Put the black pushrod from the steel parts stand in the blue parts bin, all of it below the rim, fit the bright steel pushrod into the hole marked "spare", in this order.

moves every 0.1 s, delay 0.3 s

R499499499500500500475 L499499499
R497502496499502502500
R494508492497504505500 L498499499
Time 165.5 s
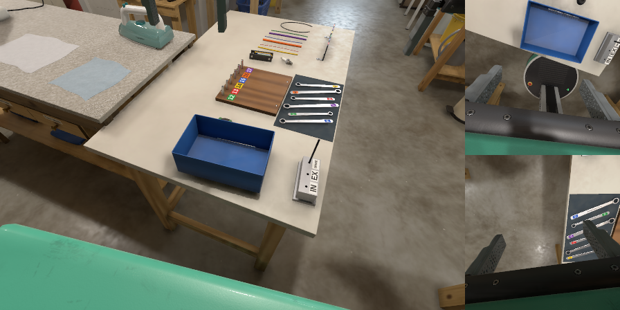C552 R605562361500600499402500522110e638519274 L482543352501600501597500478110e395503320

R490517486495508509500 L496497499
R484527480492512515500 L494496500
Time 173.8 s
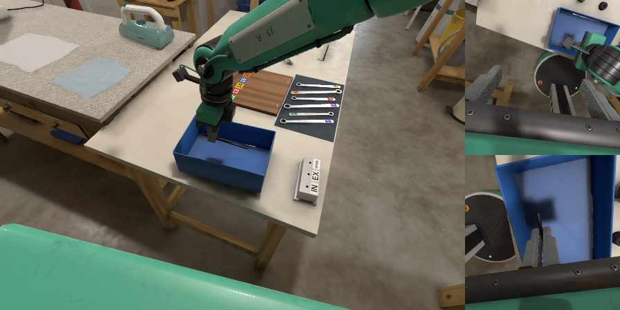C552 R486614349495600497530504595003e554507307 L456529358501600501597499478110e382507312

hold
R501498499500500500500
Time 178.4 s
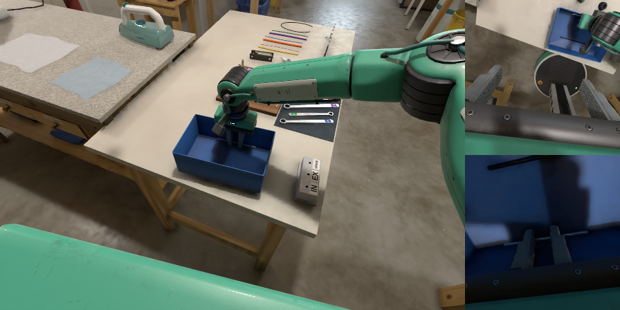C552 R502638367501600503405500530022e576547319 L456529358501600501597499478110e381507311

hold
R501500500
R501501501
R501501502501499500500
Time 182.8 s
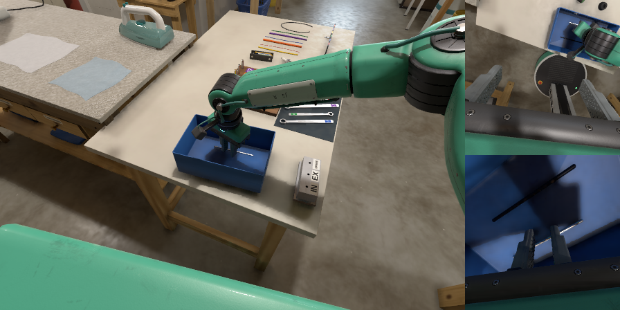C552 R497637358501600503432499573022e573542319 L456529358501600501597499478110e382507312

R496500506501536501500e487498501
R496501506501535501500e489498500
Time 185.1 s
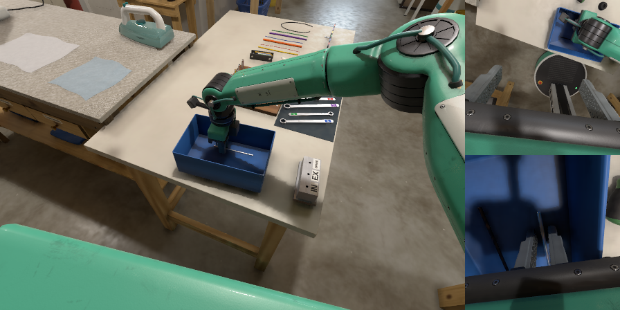C552 R493640364501600503529497596016e565543320 L456529358501600501597499478110e382507312

hold
R501499499500500500484
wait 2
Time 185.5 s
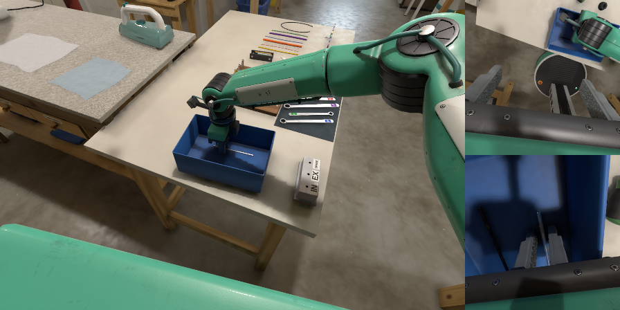C552 R493640364500600503529497596016e565543320 L456529358501600501597499478110e382507312

hold
hold
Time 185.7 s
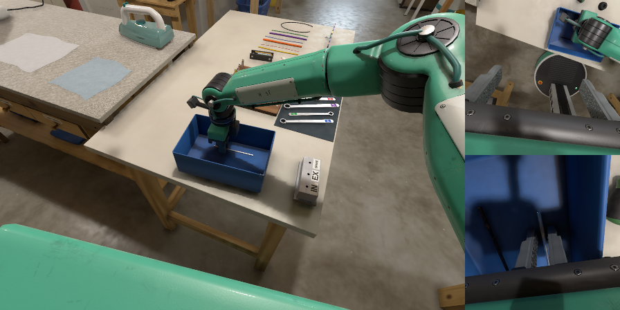C552 R493640364501600503529497596005e565543320 L456529358501600501597499478110e382507312

hold
R500492498
R500483497
R499470495
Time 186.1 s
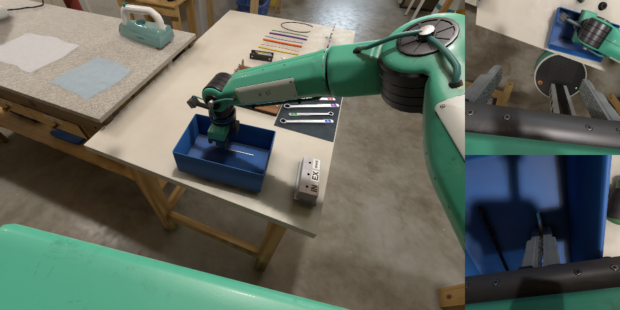C552 R493640364501600503529497596003e565543320 L456529358501600501597499478110e382507311

R499460493
R499455493
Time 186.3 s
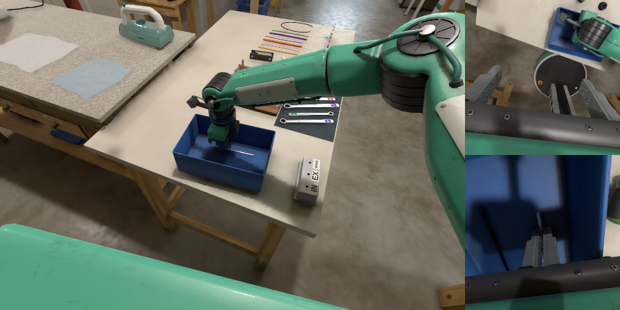C552 R493638364501600503529497596003e566541319 L456529358501600501597499478110e382507311

R499457493
R499467494
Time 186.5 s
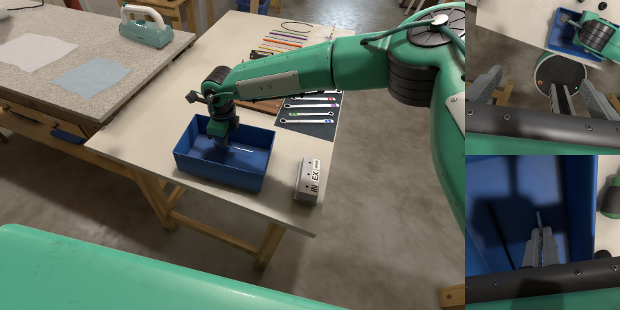C552 R493631363500600503529497596003e567535318 L456529358501600501597499478110e382507311

R500479496
R500490498
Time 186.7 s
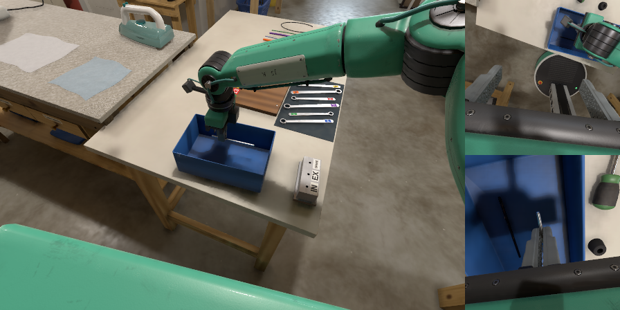C552 R492622362500600503529497596003e569530317 L456529358501600501597499478110e382507312

hold
R501499499
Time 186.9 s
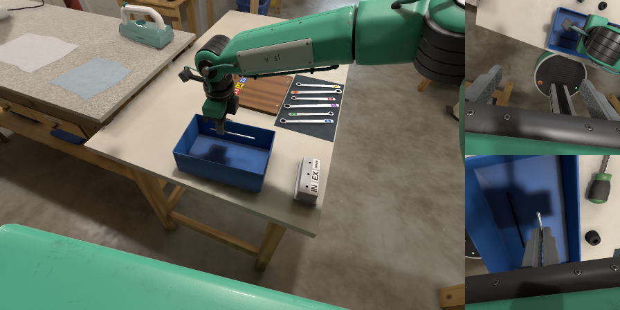C552 R492615361500600503529497596003e569527316 L456529358501600501597499478110e382507312

hold
R502498498
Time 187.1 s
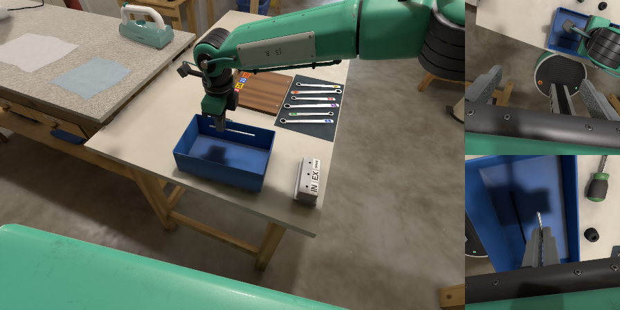C552 R492614361501600503529497596003e569527316 L456529358501600501597499478110e382507312

R504494498501500504500
R507489497503500508500
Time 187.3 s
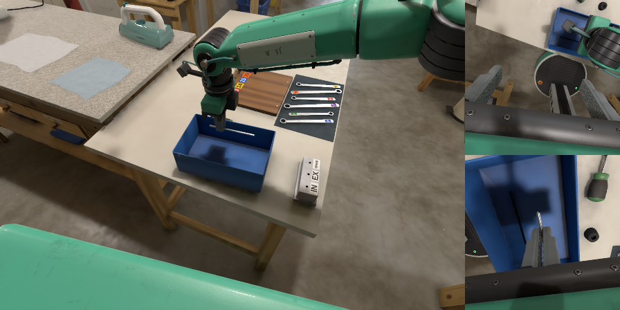C552 R492614361501600503529497596003e569527316 L456529358501600501597499478110e382507312

R515481495505500515500e544493491
R522474492506500522500e565495484
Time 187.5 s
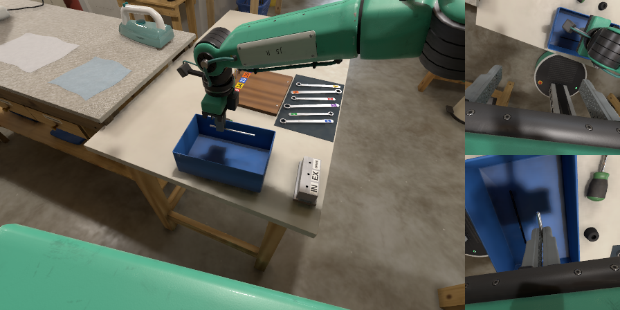C552 R493613361498600503529497596003e572527316 L456529358501600501597499478110e382507311

R530471490507499526500
R535472489508499527500
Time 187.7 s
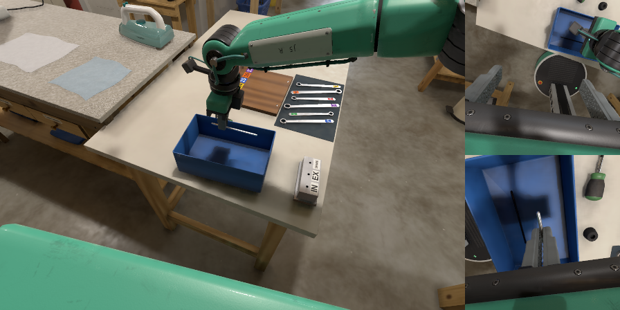C552 R495610360489599507529497596003e581525314 L456529358501600500597499478110e382507311

R538475488508499528500
R541479487507499528500
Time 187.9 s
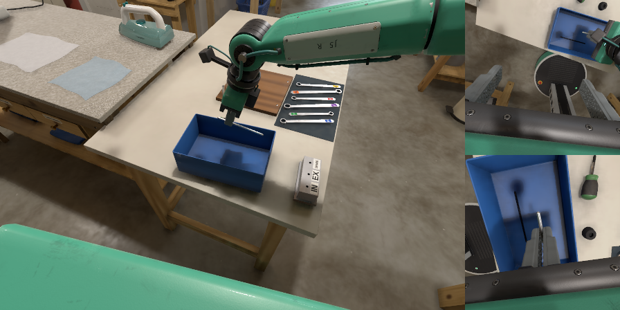C552 R501604358470595512529497596003e597524309 L456529358501600501597499478110e382507312

R544483487507499528500
R546487487508499528500
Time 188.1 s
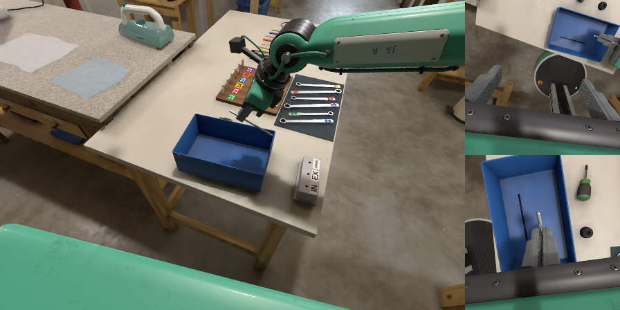C552 R507599357456588516530497595003e606526305 L456529358501600501597499478110e381507312

R545493486508499527500
R544498487507499526500e542568443
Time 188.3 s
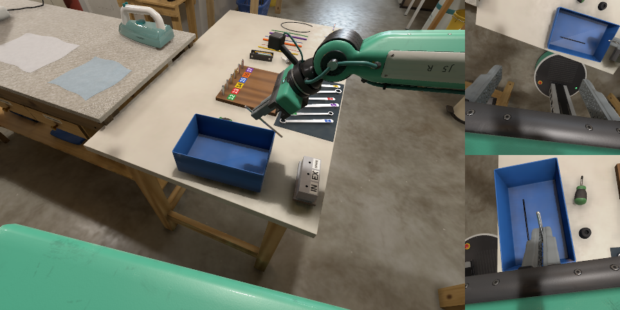C552 R518594354435573521529498596003e632539291 L456529358501600501597499478110e381507312

R543504488507499527500e530565444
R542510488508500527500e520559447
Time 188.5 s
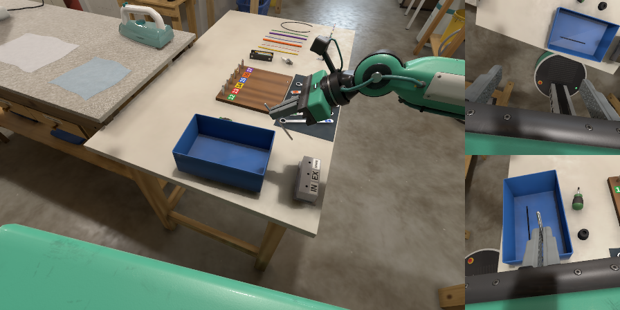C552 R528592351421556525529499596003e644553278 L456529358501600501597499478110e381507312

R536517490507500525500e510555456
R530519492506499522500e501552466
